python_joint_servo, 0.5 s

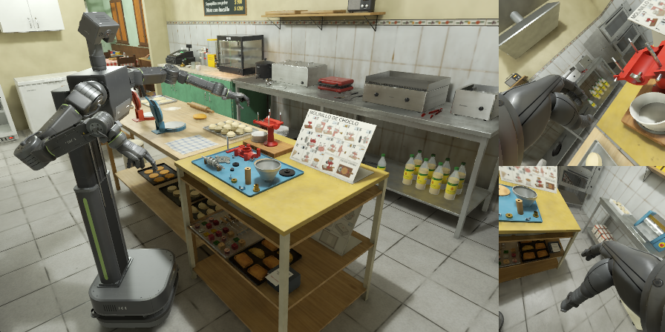R joints -39 54 58 121 77 -78 14, 346 -468 279, -2 23 -97, 98 -16 -6, 81, tips 13 -11 103, 20 89 104, 5 90 105, -9 33 56, -18 33 50. L joints 86 59 -114 57 35 -8 72, 681 537 231, 44 10 -89, -87 -20 -45, 26, tips 12 -20 104, 20 -58 105, 5 -59 105, -9 -34 56, -18 -33 50. Torso joints 897. Base. Camera 761 -1521 765, -3 91 -42, 100 2 -3
right.servo_j([-0.689, 0.943, 1.020, 2.112, 1.349, -1.369, 0.243])
right.gripper.move(0.081)
right.move_thumb(0.013, -0.011, 0.103)
right.move_index(0.020, 0.089, 0.104)
right.move_middle(0.005, 0.090, 0.105)
right.move_ring(-0.009, 0.033, 0.056)
right.move_little(-0.018, 0.033, 0.050)
left.servo_j([1.506, 1.037, -1.982, 0.997, 0.609, -0.140, 1.263])
left.gripper.move(0.026)
left.move_thumb(0.012, -0.020, 0.104)
left.move_index(0.020, -0.058, 0.105)
left.move_middle(0.005, -0.059, 0.105)
left.move_ring(-0.009, -0.034, 0.056)
left.move_little(-0.018, -0.033, 0.050)
torso.move(0.897)
base.move(0.000, 0.000, 0.000)

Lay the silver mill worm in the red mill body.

right.servo_j([-0.209, 0.714, 0.322, 1.938, 1.126, -1.282, 0.377])
right.move_thumb(0.013, -0.010, 0.103)
left.servo_j([1.507, 1.036, -1.985, 0.995, 0.612, -0.138, 1.263])
left.move_index(0.020, -0.059, 0.105)
left.move_little(-0.017, -0.033, 0.050)
